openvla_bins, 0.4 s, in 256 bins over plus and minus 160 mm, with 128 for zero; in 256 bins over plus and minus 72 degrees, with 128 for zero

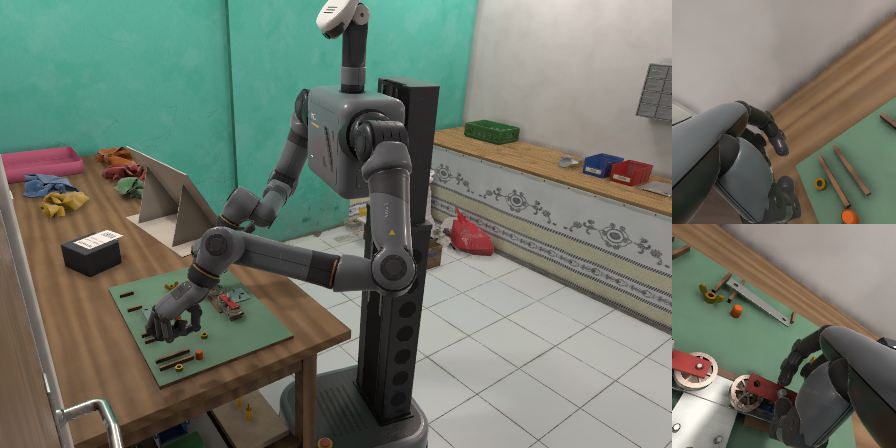R -341 142 1328, -1 92 38, -92 14 -38, 5, tips 17 30 108, 25 58 109, 6 45 63, -14 43 57. L -329 236 1015, -3 92 40, 81 -21 54, 11, tips 17 -27 108, 26 -66 109, 6 -44 75, -13 -40 67. Base. Camera 1511, 3 -92 -40

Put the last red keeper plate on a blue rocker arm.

128 133 129 128 128 128 0 128 128 128 128 128 128 128 128 128 128 128 128 128 128 128 128 128 128 30 128 128 128 128 128 128 128 128 128 128 128 128 128 128 128
